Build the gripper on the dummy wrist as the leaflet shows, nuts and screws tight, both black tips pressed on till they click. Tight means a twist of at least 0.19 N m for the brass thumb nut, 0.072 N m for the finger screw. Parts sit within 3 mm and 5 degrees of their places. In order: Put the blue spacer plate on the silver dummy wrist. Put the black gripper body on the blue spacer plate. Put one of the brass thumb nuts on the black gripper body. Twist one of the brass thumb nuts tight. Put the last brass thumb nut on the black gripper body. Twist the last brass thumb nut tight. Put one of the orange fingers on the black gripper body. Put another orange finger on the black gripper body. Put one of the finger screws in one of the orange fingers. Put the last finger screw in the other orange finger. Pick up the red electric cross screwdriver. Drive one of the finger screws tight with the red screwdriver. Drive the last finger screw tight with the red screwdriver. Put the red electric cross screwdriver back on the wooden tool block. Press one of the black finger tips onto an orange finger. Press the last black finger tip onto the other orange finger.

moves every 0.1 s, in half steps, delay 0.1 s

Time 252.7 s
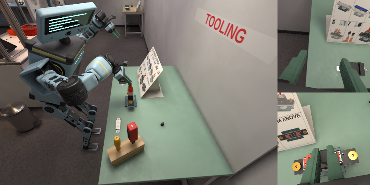C541 R491635428563578504504502400012e435589353 L459603560564577494491500400058e383605613

R500500500
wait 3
R500502500
R500504500500498500500
R500508500
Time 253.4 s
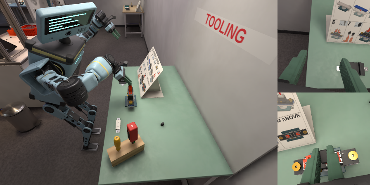C541 R491636428562578505505502400012e435590353 L459604560564577494491500400058e383605613

R500510500
R500510500
R500514500500500500500
R500518500
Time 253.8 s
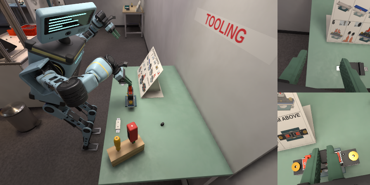C541 R491637428563577505505502400012e435590353 L459603560564577494491500400058e383605613

R500500500
hold
hold
hold
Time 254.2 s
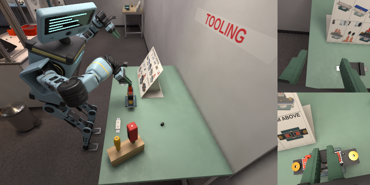C541 R491637428563578505505502400012e435590352 L459604560564577494491500400058e383605613

hold
hold
R501502501
R504504501
hold
